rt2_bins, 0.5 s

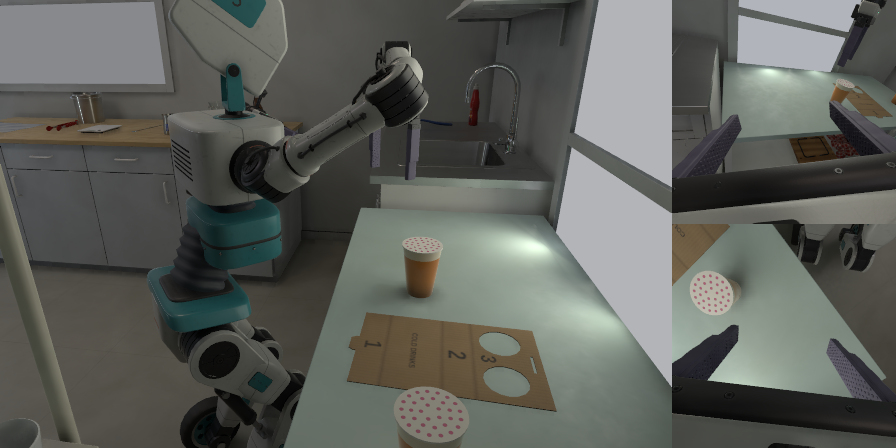R 379 -224 260, 0 0 -100, 0 100 0, 128. L 365 235 260, 45 -84 -31, -76 -54 35, 128. Base. Camera -302 -1079 545, 48 79 -37, 85 -52 -1

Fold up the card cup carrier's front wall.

0 128 128 128 128 128 128 0 128 128 128 128 128 128 0 128 128 62
